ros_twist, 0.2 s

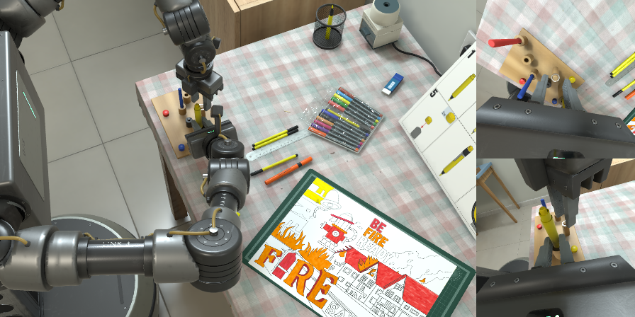R 484 109 831, -17 85 -50, 98 20 0, 15. L 498 174 832, 0 0 -100, 62 -78 0, 30. Base. Camera 398 -760 2107, 10 51 -86, 98 -20 0

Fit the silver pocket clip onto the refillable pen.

right_twist: {linear: {x: 0.000, y: 0.000, z: 0.000}, angular: {x: 0.00, y: 0.00, z: 0.00}}
right_gripper: {position: 0.000}
left_twist: {linear: {x: -0.002, y: 0.003, z: -0.055}, angular: {x: 0.00, y: 0.00, z: 0.00}}
left_gripper: {position: 0.030}
cmd_vel: {linear: {x: 0.000, y: 0.000}, angular: {z: 0.00}}
